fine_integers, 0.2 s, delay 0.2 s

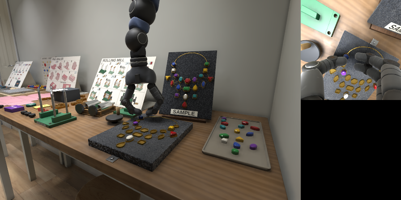R 106 -691 44, -5 -6 -100, -64 -76 8, 18, tips 0 -21 159, 15 20 160, -15 19 160. Base. Camera -388 -424 228, 84 -50 -23, -51 -86 -1
10582,-69077,4382,28783,-10537,-392,1799,0,-2123,15885,1517,1952,15978,-1517,1901,15965,0,0,0

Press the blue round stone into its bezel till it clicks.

10172,-70039,3235,28584,-10441,-543,1835,0,-2168,15862,1517,1926,15964,-1517,1883,15926,-3,3,1
